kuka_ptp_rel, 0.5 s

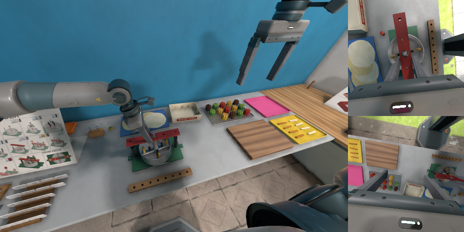R joints -6 129 23 108 -49 90 -152, 442 -428 418, 0 0 -100, 0 100 0, 128. L joints 99 24 -97 114 -84 71 -2, 508 -6 150, -1 -22 -97, -100 2 1, 39. Torso joints 704. Base. Camera 135 -25 599, 72 -21 -67, -28 -96 0

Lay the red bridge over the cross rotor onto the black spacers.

R: PTP_REL {A1 0.08, A2 -0.05, A3 -0.03, A4 0.08, A5 -0.02, A6 0.01, A7 0.03}
L: PTP_REL {A1 -0.02, A2 -0.35, A3 0.06, A4 0.39, A5 -0.23, A6 -0.04, A7 0.78}
L: GRIP(29.7)
